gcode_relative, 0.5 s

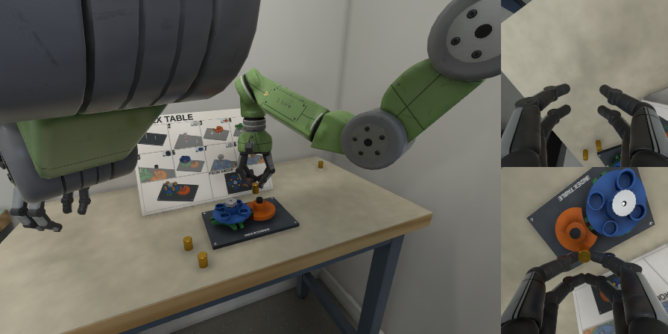R 470 -126 901, 0 -1 -100, 69 73 -1, 13, tips 18 -14 146, 18 15 146, -18 5 143, -18 -5 142. L 542 322 923, 0 0 -100, 74 -67 0, 43, tips 18 30 146, 18 -30 146, -18 -30 146, -18 30 146. Base. Camera -24 217 1183, 78 -51 -37, -56 -83 -3

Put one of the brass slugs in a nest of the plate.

T1 G91 G1 X3.8 Y52.4 Z0.2 A0.0 B0.0 C0.0 S0.0
T1 M100 (thumb) 0.0 -3.1 1.3
T1 M100 (index) 0.0 4.6 3.7
T1 M100 (middle) 0.0 4.1 3.1
T1 M100 (ring) 0.0 -3.1 2.1
T2 G91 G1 X0.2 Y0.6 Z-0.3 A0.0 B0.0 C0.0 S43.9
